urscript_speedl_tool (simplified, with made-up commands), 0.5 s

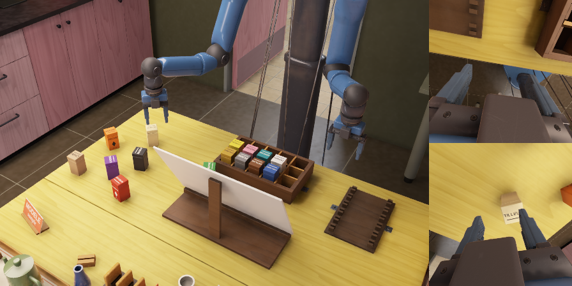R -224 951 1432, 1 100 0, -98 1 -18, 62. L 456 947 1230, 0 100 0, -84 0 54, 94. Base. Camera 1074, 0 60 80, 100 0 0

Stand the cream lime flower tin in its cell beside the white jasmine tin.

right: speedl(in_tool([-0.026, 0.039, 0.013, -0.01, 0.01, -0.10]), a=5)
right: rq_move(88)
left: speedl(in_tool([0.000, 0.000, 0.000, 0.00, 0.00, 0.00]), a=5)
left: rq_move(0)
set_base([0.000, 0.000, 0.000])
